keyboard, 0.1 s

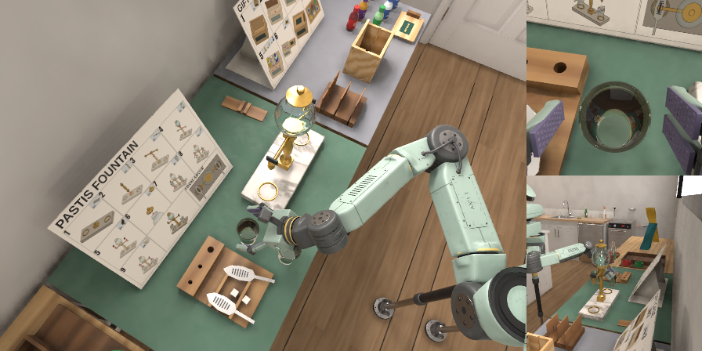R 2 877 272, -65 72 24, 33 0 94, 88. Base. Camera 961, 4 90 44, 100 -4 0

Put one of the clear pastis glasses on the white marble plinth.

> x40
